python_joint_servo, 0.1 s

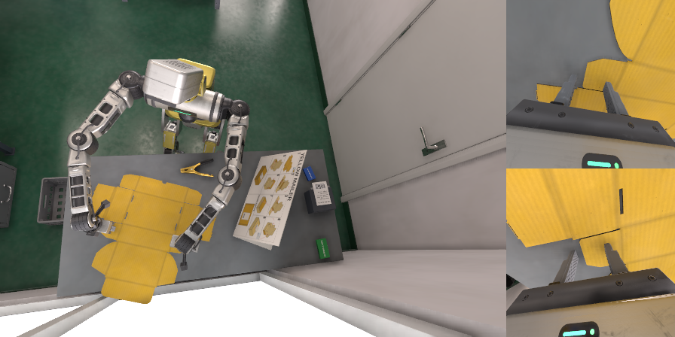R joints 89 21 -95 44 -84 84 -156, 608 -206 14, 0 6 -100, 2 100 6, 50. L joints 94 9 -108 36 110 -83 24, 611 134 30, -1 -5 -100, -2 -100 5, 50. Torso joints 355. Base. Camera 630 198 1268, -32 12 -94, -18 96 19
right.servo_j([1.552, 0.368, -1.651, 0.767, -1.467, 1.472, -2.726])
right.gripper.move(0.050)
left.servo_j([1.647, 0.156, -1.891, 0.628, 1.916, -1.443, 0.413])
left.gripper.move(0.050)
torso.move(0.355)
base.move(0.000, 0.000, 0.000)

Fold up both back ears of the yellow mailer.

right.servo_j([1.544, 0.366, -1.649, 0.761, -1.463, 1.464, -2.732])
left.servo_j([1.605, 0.133, -1.878, 0.574, 1.910, -1.418, 0.384])
